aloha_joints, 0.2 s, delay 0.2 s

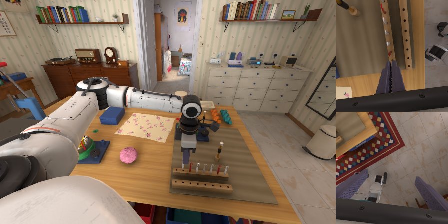R joints 129 46 -101 93 -62 107 -132, 433 -251 383, 0 0 -100, 0 -100 0, 128. L joints 90 57 -97 106 87 -83 -1, 446 278 107, 1 0 -100, -77 -64 -1, 3. Torso joints 382. Base. Head 46 32. Camera 133 64 573, 59 61 -52, 72 -70 0
[1.567, 0.997, -1.694, 1.857, 1.526, -1.447, -0.012, 0.02, 2.254, 0.807, -1.754, 1.620, -1.080, 1.859, -2.299, 1.00, 0.382, 0.000, 0.000, 0.000, 0.798, 0.551]

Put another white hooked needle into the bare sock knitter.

[1.691, 1.208, -1.643, 1.941, 1.623, -1.592, -0.062, 0.00, 2.251, 0.809, -1.753, 1.624, -1.082, 1.858, -2.298, 1.00, 0.383, 0.000, 0.000, 0.000, 0.796, 0.553]
